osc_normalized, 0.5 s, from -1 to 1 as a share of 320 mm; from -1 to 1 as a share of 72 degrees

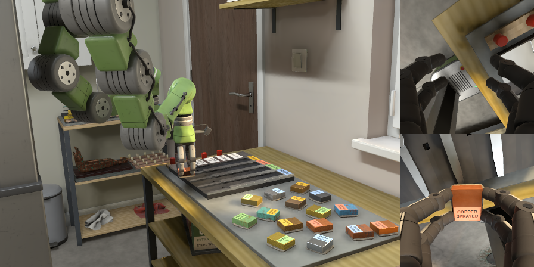R 389 157 77, -1 -2 -100, -25 -97 2, 34, tips 18 -25 146, 18 25 146, -18 25 146, -18 -25 146. L 363 403 113, 0 0 -100, 84 -54 0, 58, tips 18 38 147, 18 -37 147, -18 -37 147, -18 36 147. Base. Camera -93 -1053 498, 40 89 -23, 91 -42 -4

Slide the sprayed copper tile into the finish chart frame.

[-0.001, 0.095, -0.049, 0.004, 0.001, 0.149, 0.69, 0.000, 0.000, 0.000, 0.000, 0.000, 0.000, 0.000, 0.000, 0.000, 0.000, 0.000, 0.000, 0.000, 0.000, 0.000, 0.000, 0.000, 0.000, 0.07, 0.000, 0.000, 0.000, 0.000, 0.000, 0.000, 0.000, 0.000, 0.000, 0.000, 0.000, 0.000, 0.000, 0.000, 0.000]
